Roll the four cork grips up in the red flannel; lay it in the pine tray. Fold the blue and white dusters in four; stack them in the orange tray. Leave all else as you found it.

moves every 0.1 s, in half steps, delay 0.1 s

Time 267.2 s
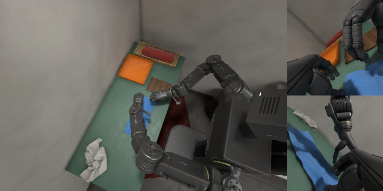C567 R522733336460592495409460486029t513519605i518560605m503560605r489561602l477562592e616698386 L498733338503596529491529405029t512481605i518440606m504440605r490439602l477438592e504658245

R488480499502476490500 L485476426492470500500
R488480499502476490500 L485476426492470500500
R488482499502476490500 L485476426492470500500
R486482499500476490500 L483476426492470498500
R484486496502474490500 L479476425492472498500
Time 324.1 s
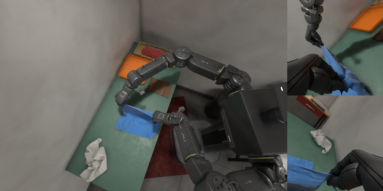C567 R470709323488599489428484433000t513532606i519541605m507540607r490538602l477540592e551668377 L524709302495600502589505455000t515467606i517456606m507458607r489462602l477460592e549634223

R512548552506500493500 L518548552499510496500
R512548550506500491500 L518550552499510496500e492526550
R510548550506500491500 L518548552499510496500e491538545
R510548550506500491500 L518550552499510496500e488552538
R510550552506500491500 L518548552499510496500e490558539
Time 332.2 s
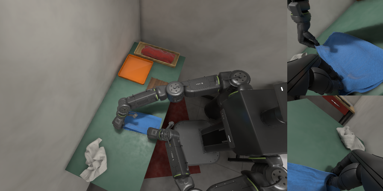C567 R466737294506600501443504418000t513533605i519541605m507541607r490538602l477540592e540680328 L516738284500600500595500468000t515467606i517456606m507458607r489462602l477460592e548673205

R475506469488498489500
R433518580518516511500 L497504505
R473502469488498491500
R431516580516518510500
R472504472486500488500
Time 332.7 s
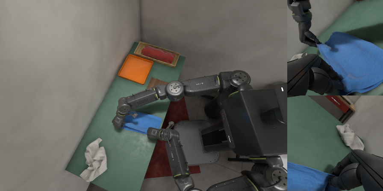C567 R465737296504600504442506419000t513533605i519541605m507541607r490538602l477540592e539680330 L516738284500600500595500468000t515467606i517456606m507458607r489462602l477460592e548673206

R432518582517518508500e496482583
R472504471488500489500
R433520578517516508500
R474506471488498489500
R433516578516516510500
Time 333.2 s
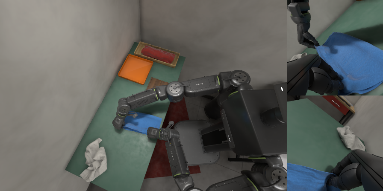C567 R466737294506600501443505418000t513533605i519541605m507541607r490538602l477540592e540680328 L516738284500600500595500468000t515467606i517456606m507458607r489462602l477460592e548673206

R473502469488498491500
R432518576516516510500e497482586
R472506471488500489500
R432520582517518508500
R474506471488500489500
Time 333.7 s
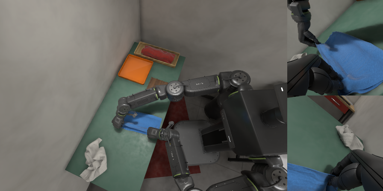C567 R465737296504600504442505419000t513533605i519541605m507541607r490538602l477540592e539680329 L516738284500600500595500468000t515467606i517456606m507458607r489462602l477460592e548673206

R433516578516516510500
R473502469488498491500
R432516582517518508500e496480583
R472504472488500489500
R434520583517518508500
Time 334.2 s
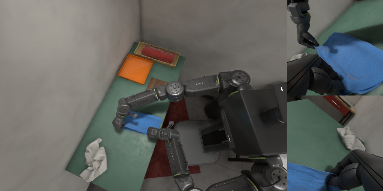C567 R466737293505600501443504418000t513533605i519541605m507541607r490538602l477540592e540681328 L516738284500600500595500468000t515467606i517456606m507458607r489462602l477460592e548673206

R472506471488500489500
R433516578516518510500
R472504471488500491500
R433518578516516510500e493482587
R474506473488498489500
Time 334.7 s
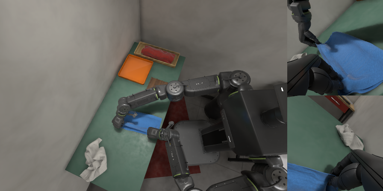C567 R465737296504600504442505419000t513533605i519541605m507541607r490538602l477540592e539681330 L516738284500600500595500468000t515467606i517456606m507458607r489462602l477460592e548673206

R436524583517518506500
R474504473488500489500
R431514580516518510500
R470500470488500491500
R430516582516518510500e495482585
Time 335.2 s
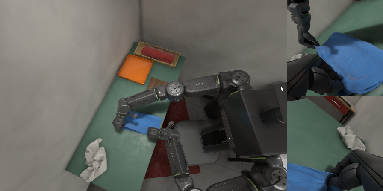C567 R467737293506600501443505418000t513533605i519541605m507541607r490538602l477540592e540681328 L516738284500600500595500468000t515467606i517456606m507458607r489462602l477460592e548673206

R472506472488500489500e497488520
R434520583517518508500e493482585
R474506471488498489500
R433516580516516510500
R473502469488498491500
